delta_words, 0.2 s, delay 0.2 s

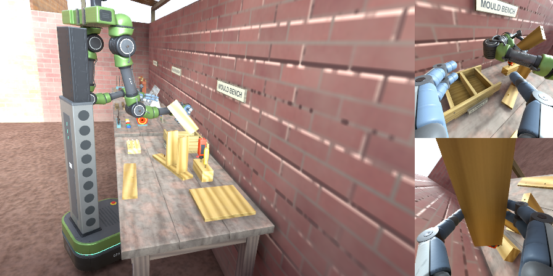R -119 411 1622, -2 19 -98, -74 66 15, 68, tips 0 -41 145, 12 43 146, -12 43 146. L -377 382 1952, 94 16 -30, -30 0 -95, 94, tips 0 56 145, 12 -55 146, -12 -55 147. Base. Camera 745, 3 31 95, 100 -8 0

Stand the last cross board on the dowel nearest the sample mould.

R left 36 down 37 away 51 tipnear 4 ccw 14 tipleft 13 close 15t500536489i500468493m500468494 L right 0 tipaway 0 open 1t500500500i500500500m500499500 B500500500
